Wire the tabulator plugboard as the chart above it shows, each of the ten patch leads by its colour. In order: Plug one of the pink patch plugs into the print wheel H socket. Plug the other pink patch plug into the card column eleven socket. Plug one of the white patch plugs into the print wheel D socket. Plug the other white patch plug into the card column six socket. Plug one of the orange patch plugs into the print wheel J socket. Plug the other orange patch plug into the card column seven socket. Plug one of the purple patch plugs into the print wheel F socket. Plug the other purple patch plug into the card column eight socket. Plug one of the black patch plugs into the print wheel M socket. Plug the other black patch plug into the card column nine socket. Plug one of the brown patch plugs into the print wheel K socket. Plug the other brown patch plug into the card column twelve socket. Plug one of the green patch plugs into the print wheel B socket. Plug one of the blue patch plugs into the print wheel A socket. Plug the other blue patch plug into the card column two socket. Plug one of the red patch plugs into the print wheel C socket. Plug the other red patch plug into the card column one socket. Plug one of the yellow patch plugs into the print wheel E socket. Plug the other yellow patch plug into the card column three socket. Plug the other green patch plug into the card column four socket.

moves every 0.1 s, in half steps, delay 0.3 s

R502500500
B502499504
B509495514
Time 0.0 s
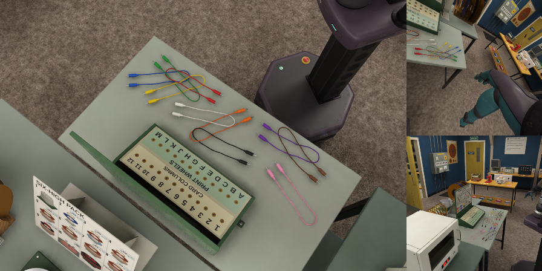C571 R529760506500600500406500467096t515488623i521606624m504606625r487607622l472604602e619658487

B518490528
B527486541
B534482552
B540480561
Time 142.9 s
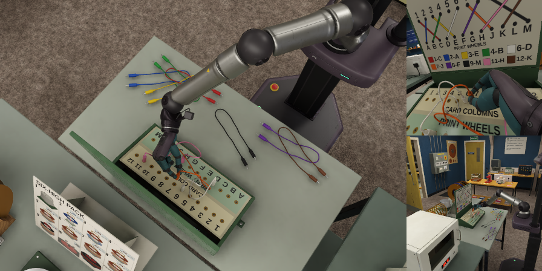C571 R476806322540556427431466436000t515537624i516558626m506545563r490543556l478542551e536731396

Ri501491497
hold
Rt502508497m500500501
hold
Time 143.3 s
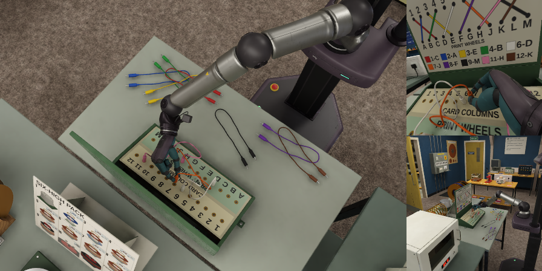C571 R475808321539556427430466437000t515536624i516559626m506545562r490543556l478542551e535732396

R502498500
R504498501
hold
hold
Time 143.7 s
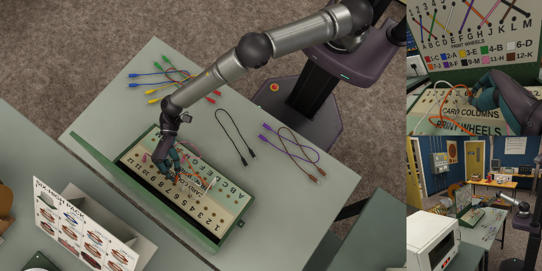C571 R475808321539556427430466437001t515536624i516558626m506545563r490543556l478542551e535732396

hold
R500502502
R498506502
R496508501
R496508499
R498508500
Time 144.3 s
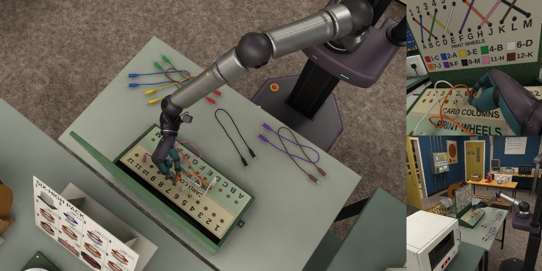C571 R475808321539556427430466437001t515536624i516558626m506545563r490543556l478542551e535733396

R500510498
R500512498
R500510498
R500506498
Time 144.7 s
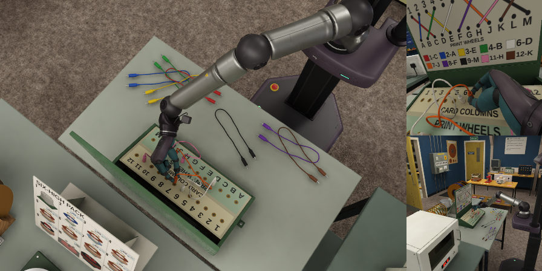C571 R474810321539556427430466437001t515536624i516558626m506545563r490543556l478542551e535735396

Rt501510497
Rt501512496i502489496
Rt501514496i502488496
Rt501516495i503486495
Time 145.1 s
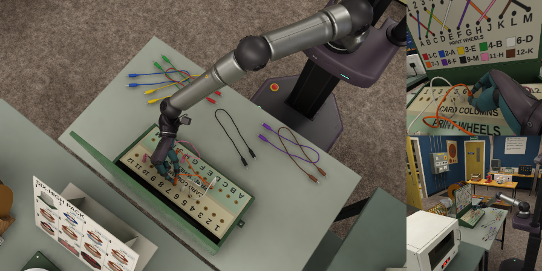C571 R474811321539556427430466437001t516536624i516558626m506545563r490543556l478542551e535737396

Rt501517494i503484494
Rt501518493i503482493
R504498503
R506490503
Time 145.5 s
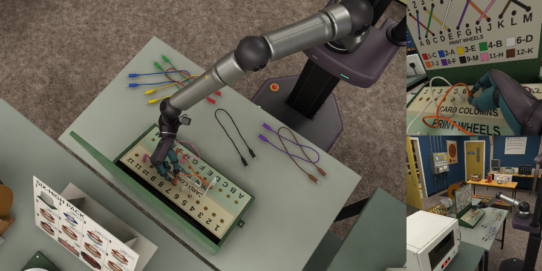C571 R474811320539556427430466437000t516537624i517558626m506545563r490543556l478542551e535737396

R505484505i502481492
R505480505t500512496i500487495m500500499
R505484505t501507498i499491497
R503490504
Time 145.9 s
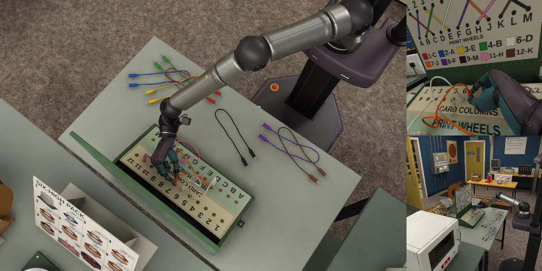C571 R474811321539556427430466437000t516538624i518558626m506545563r490543556l478542551e535735395

hold
Ri501491497m500500501
hold
hold
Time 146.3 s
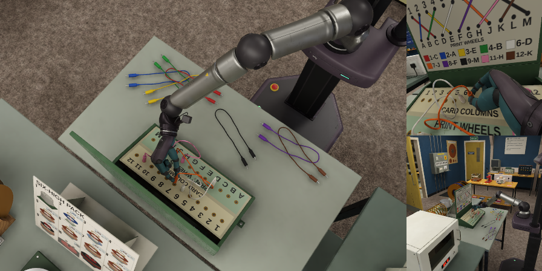C571 R475809321539556427430466437000t515537624i516558626m506545562r490543556l478542551e535733396

R502500500
R502504500
R502508498
R502510498
R500512498
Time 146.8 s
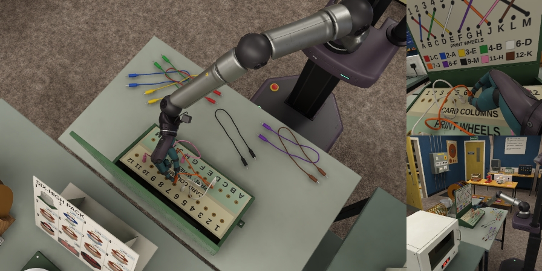C571 R475809321539556427430466437000t515537624i516558626m506545563r490543556l478542551e535734396

R500510498
R500506498
hold
R502502500t501510497
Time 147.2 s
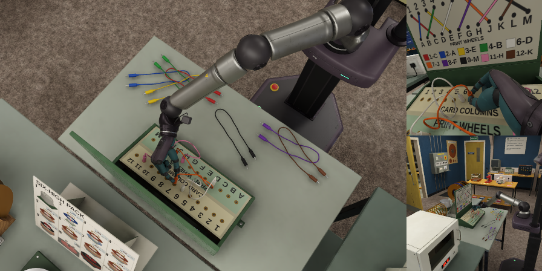C571 R474810321539556427430466437000t515537624i516558626m506545563r490543556l478542551e535736395

R502502500t502512496i502489496
Rt502514495i502487496
Rt502515495i503485495
R504496503t502518493i503483493
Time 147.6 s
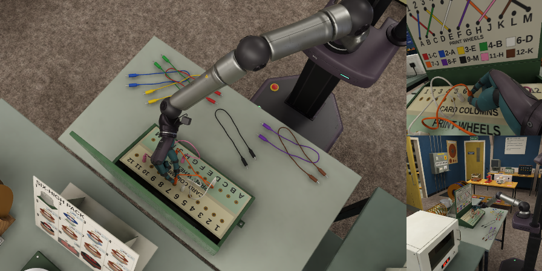C571 R474811321539556427430466437000t516537624i516558626m506545563r490543556l478542551e535736395

R505490505i503482493
R507484505
R505480505t501512496i501487496m500500499
R505484505t501508498i501492498
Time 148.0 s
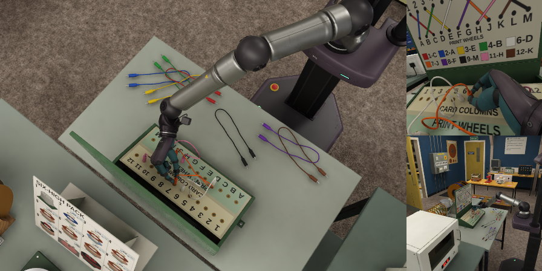C571 R474811321539556427430466437000t516537624i516558626m506545563r490543556l478542551e535736395

hold
hold
Rt501508497i501491497m500500501
hold
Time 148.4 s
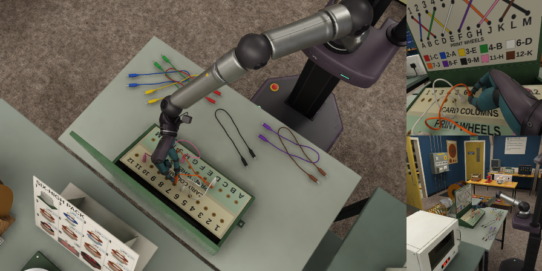C571 R475809321539556427430466437000t516537624i516558626m506545562r490543556l478542551e535733396

hold
R500500502
R498502502
R498504502
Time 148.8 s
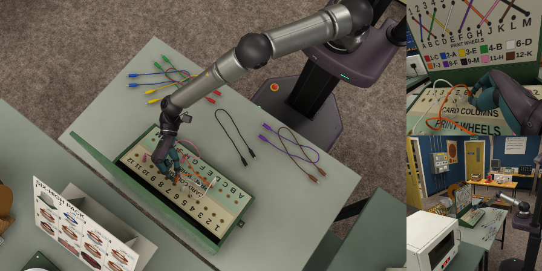C571 R475808321539556427430466437000t515537624i516558626m507545563r490543556l478542551e535733396

R498506502
R500508500
R500510500
R500510498
